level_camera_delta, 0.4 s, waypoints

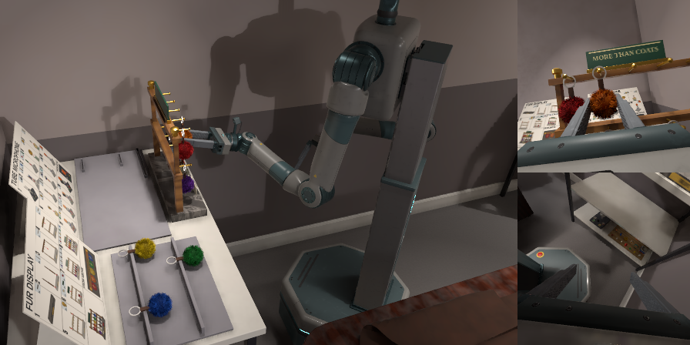R 273 1087 1673, -46 80 -38, -77 -14 63, 128. L -236 795 1434, -90 -25 -35, -36 0 93, 55. Base. Camera 1828, 3 54 84, 100 -5 0

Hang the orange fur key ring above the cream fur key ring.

R500500499499500501500 L486509494500500501490 B499500500
